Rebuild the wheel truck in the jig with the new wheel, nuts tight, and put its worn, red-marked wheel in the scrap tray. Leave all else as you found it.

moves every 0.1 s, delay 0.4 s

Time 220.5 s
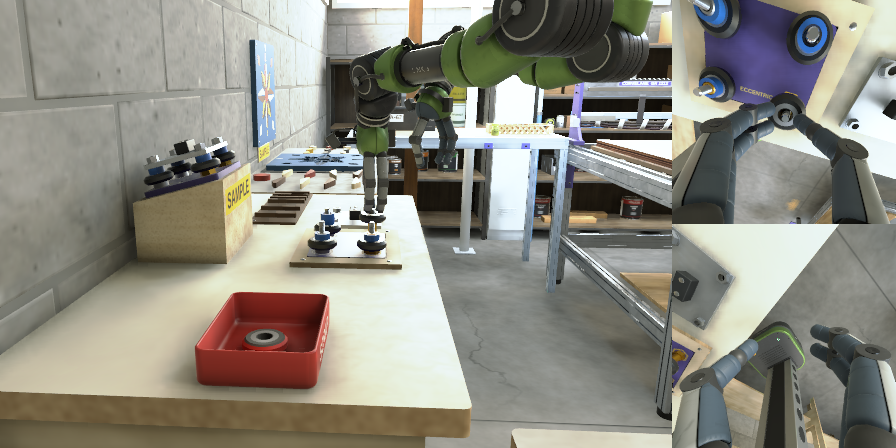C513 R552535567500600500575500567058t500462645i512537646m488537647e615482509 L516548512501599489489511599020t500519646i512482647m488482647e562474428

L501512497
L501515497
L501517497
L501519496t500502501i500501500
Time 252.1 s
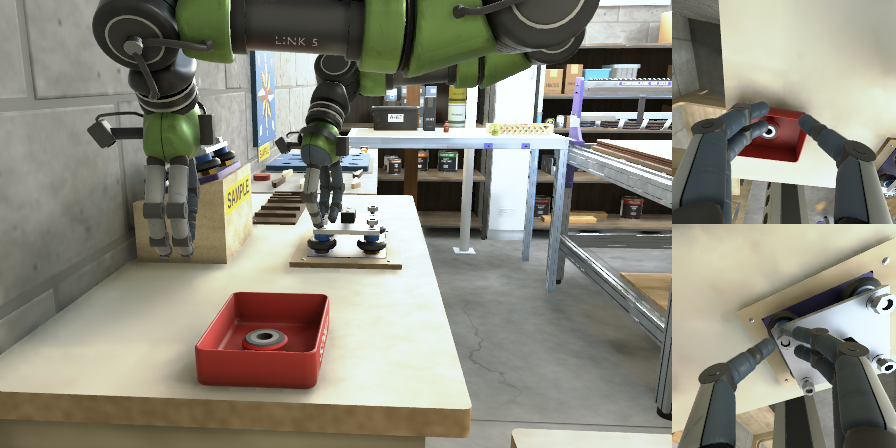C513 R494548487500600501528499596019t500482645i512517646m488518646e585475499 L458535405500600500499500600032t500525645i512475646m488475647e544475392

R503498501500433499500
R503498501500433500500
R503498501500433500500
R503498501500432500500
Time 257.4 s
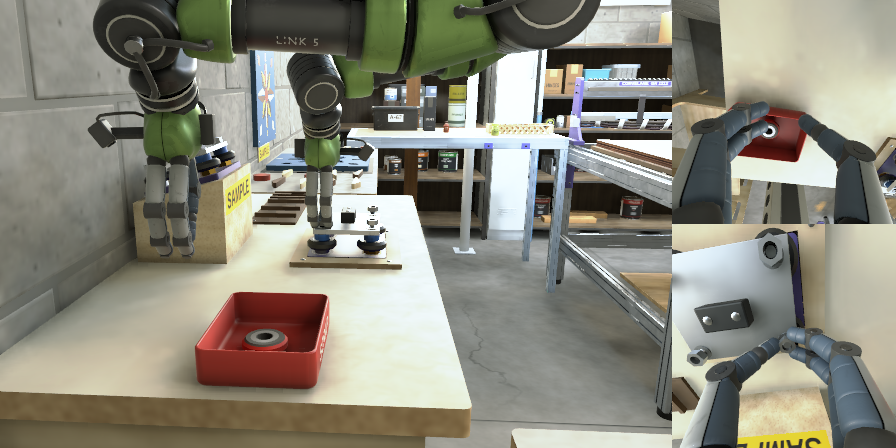C513 R494550488499600499477499403007t500488644i512512646m488512645e571466487 L458535405500600500499500600032t500525645i512475646m488475647e544475392

R502498499498569500500
R502498499498569499500t500513495i500489496m500490496
R501498500498569499500
R501498500499569499500
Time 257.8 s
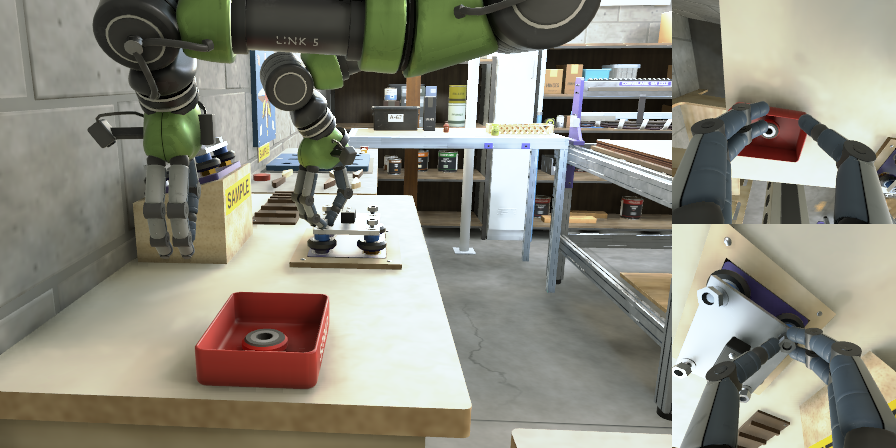C513 R495550488499600500415499448007t500488644i512512646m488512645e557455489 L458535405500600500499500600032t500525645i512475646m488475647e544475392

R501498500499568499500
R501498500499568500500
R501498500499569501500
R501498500499569501500
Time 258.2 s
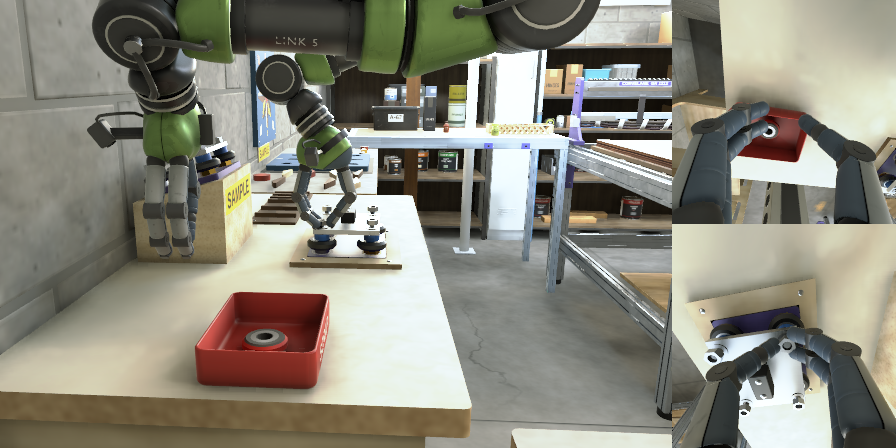C513 R495550487499600501403499525007t500488644i512512646m488512645e555453495 L458535405500600500499500600032t500525645i512475646m488475647e544475392

R501499500499569501500
R501499500499569501500
R501498501499569501500
R501498501499569501500
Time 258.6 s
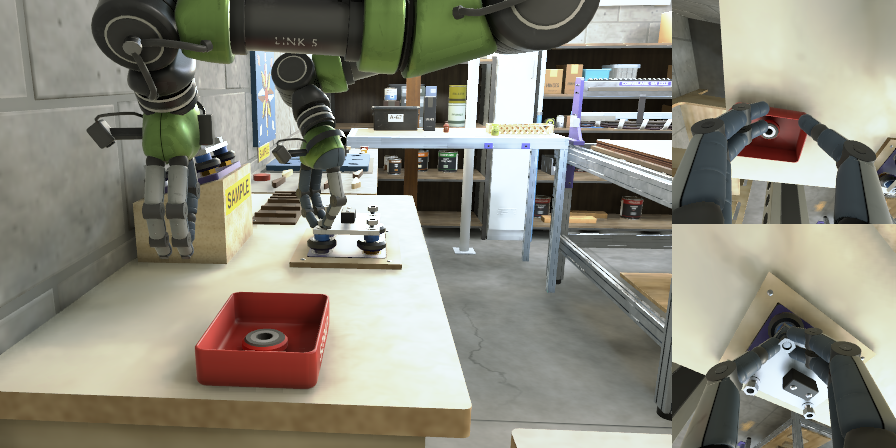C513 R494550487500600501449499586006t500488645i512512646m488512645e567464499 L458535405500600500499500600032t500525645i512475646m488475647e545475392

R501498501499569502500
R501498501500567502500
R500499503500564502500t500516492i500489495m500495498
R498499504500553502500
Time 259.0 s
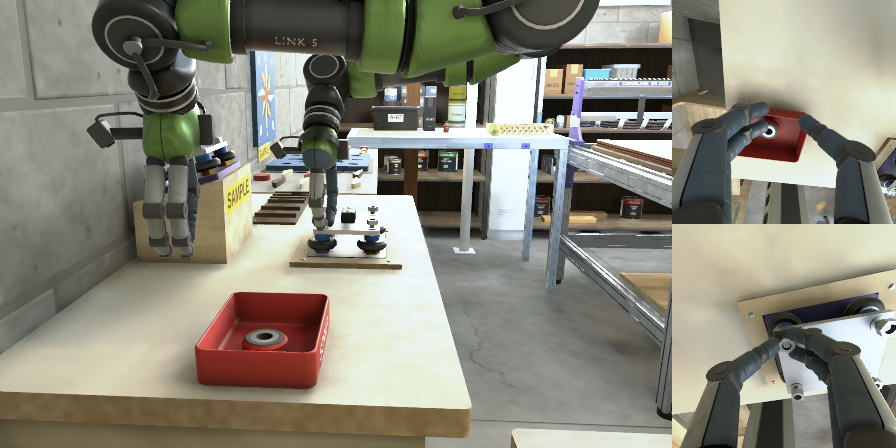C513 R494550487501600501526499596006t500488645i512511646m488511645e582473499 L458535405500600500499500600032t500525645i512475646m488475647e544475392

R496499506501534502500
hold
R497498510
hold
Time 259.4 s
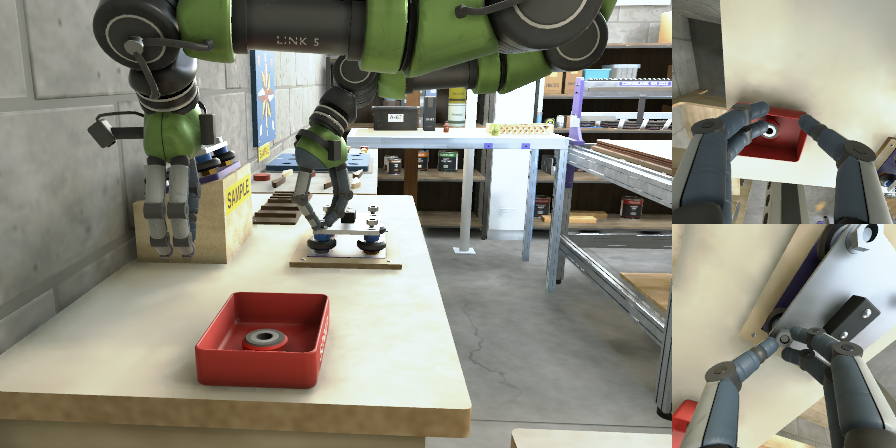C513 R494549486502600499586499551007t500485646i512515647m488503642e594478497 L458535405500600501499499600032t500525645i512475646m488475647e544475392

R498498511502501502500
Rt500516493i500486496m500499500
Rt500512495i500489497m500503501
R498498511502500502500t500502498i500497499m500509503
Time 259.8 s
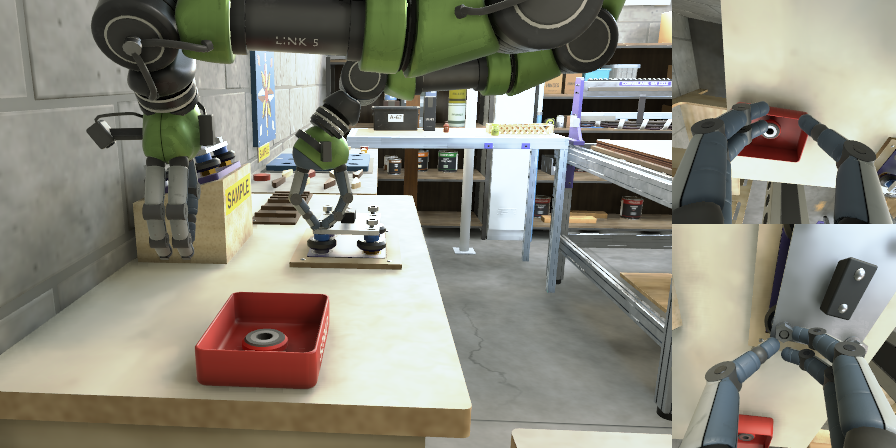C513 R494550485502600498597499524006t500487645i512515646m488503642e595479496 L458535404500600501499499600032t500525645i512475646m488475647e544475392

R498498511502499502500t500495500i500503500m500515504
R498497511502496502500t500493500i500504500
R498495511502481501500t500493501i500505501
R500495504501463500500t500496501m500504501
R501495499500447500500t500499500i500501500
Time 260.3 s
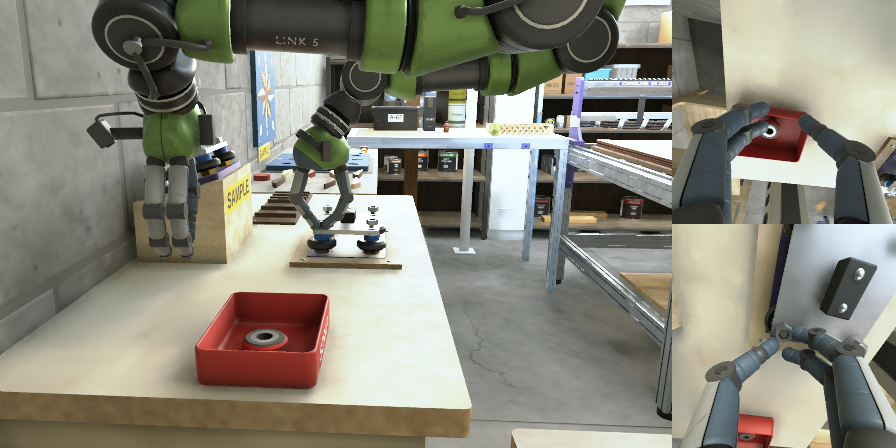C513 R494550485501600498597499524007t500486645i512515646m488506643e596479496 L458535405500600501499499600032t500525645i512475646m488475647e544475393

R502496496500437501500
R502497497499433501500
R502498498499432501500
R501498500499432501500
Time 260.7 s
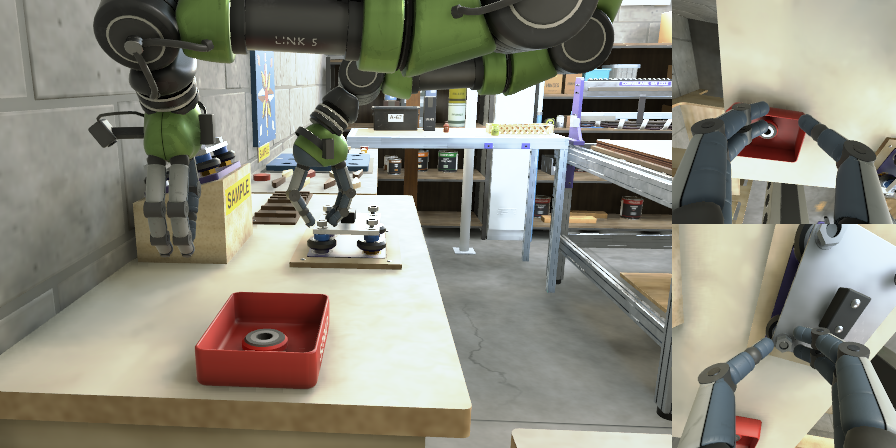C513 R494549489501600500591499541022t500479646i512519646m488518646e595478497 L457535406500600500499500600032t500525645i512475646m488475647e544475393

R501498501499432500500
R502498501499431500500
R503498501499431499500
R503498500499432499500
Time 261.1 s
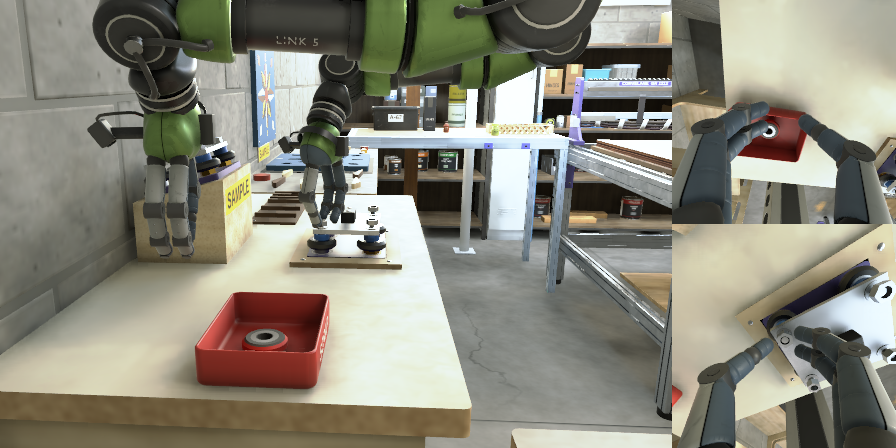C513 R494548487500600501538499592022t500480645i512519646m488519647e586475499 L458535405500600501499499600032t500525645i512475646m488475647e544475392

R503498500500432499500
R503498500500432500500
R503498501500432500500
R503498502500432499500
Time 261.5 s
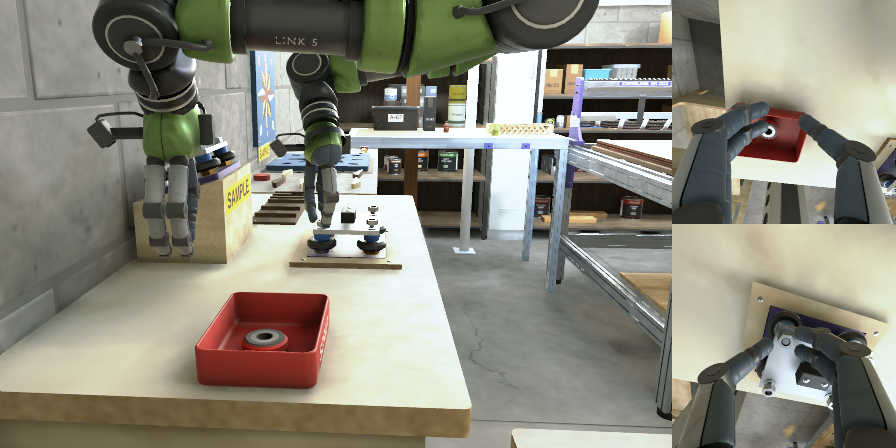C513 R494548487499600500460499592022t500480645i512519646m488519647e571466500 L458535405500600500499500600032t500525645i512475646m488475647e544475392

R503498502500432499500
R503498502500431500500
R503498501500431500500
R503498502501432500500
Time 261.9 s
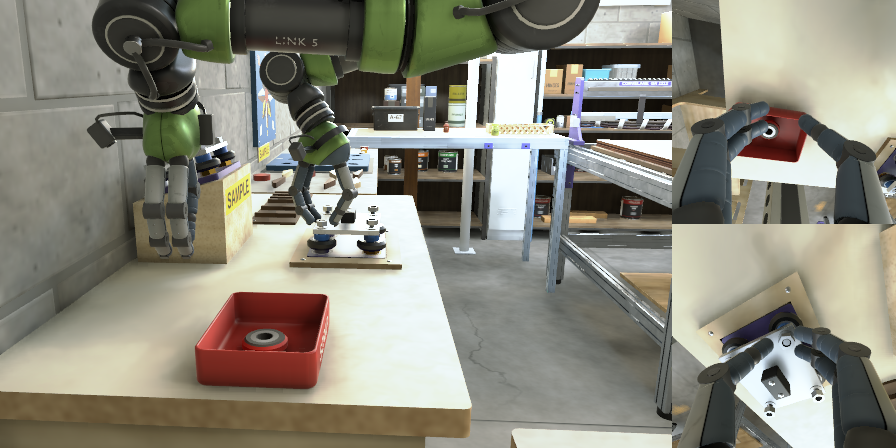C513 R494548488499600500407499536022t500480645i512519646m488519647e557455496 L458535405500600500499500600032t500525645i512475646m488475647e545475392

R502498502501432500500
R501499502501432500500
R501499501501432501500
R501499501500432501500
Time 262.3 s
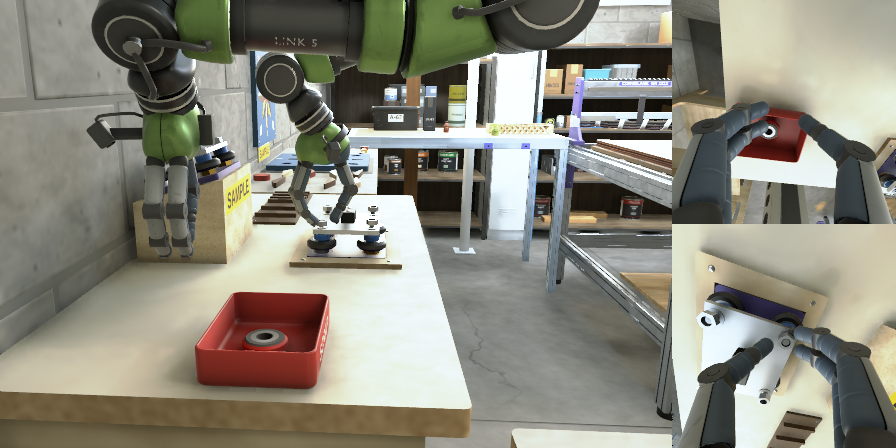C513 R494548488500600499410499457022t500480645i512519646m488519647e557454490 L458535405500600500499500600032t500525645i512475646m488475647e545475392

R501499501500432501500
R500499501501431500500
R500500501501432501500
R500499501501446501500
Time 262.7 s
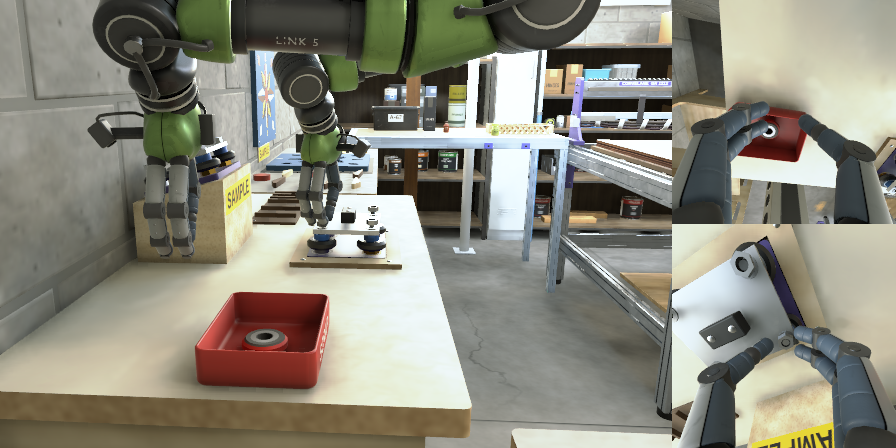C513 R494548488500600499467499406022t500480645i512519646m488519647e569465487 L458535405500600500499500600032t500525645i512475646m488475647e544475392

R501499501500467501500
hold
hold
hold
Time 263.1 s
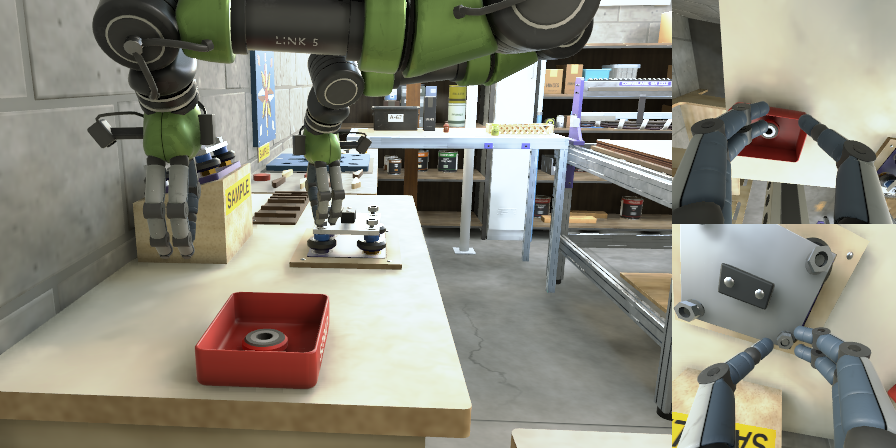C513 R494548488501600499545499411022t500480645i512519646m488519647e584474489 L458535405500600500499500600032t500525645i512475646m488475647e544475392

hold
R502502501500505500500t500505500i500496500m500495500
R502505501500509500500
R502505501500512500500m500495500
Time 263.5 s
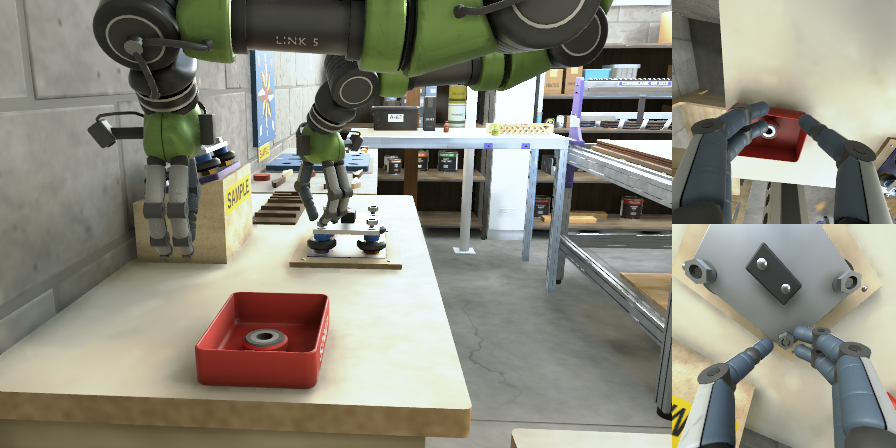C513 R493548488500600500569500428022t500480645i512519646m488519647e589476491 L458535405500600500499500600032t500525645i512475646m488475647e544475392

R501502500500513501500t500505500i500496500m500495500
Rt500504500i500496500m500500499
R501499501500506500500t500501500i500496500
R502500501500504500500t500503499i500499500m500497499
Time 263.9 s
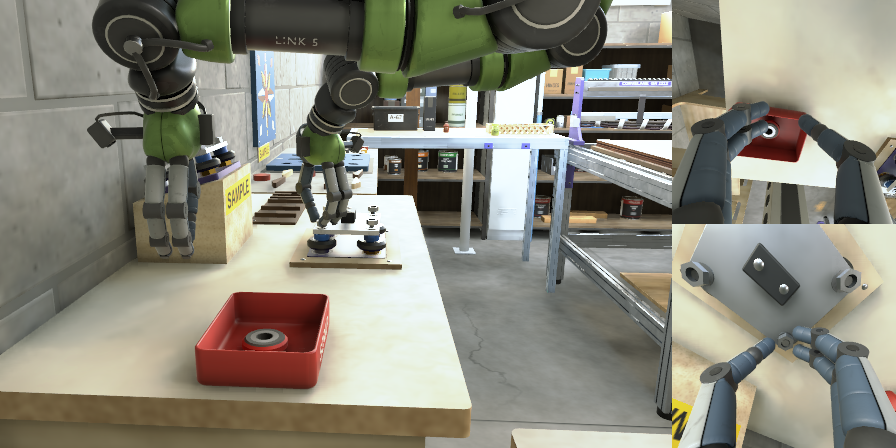C513 R494549488500600500566500425017t500483645i512517646m488516647e589476491 L458535405500600500499500600032t500525645i512475646m488475647e544475392

R502499501500507500500t500508496i500496498m500492498
R502500501500524500500t500512495i500494497m500489497
R502499501500544500500i500494497
R503499500500559500500i500494498
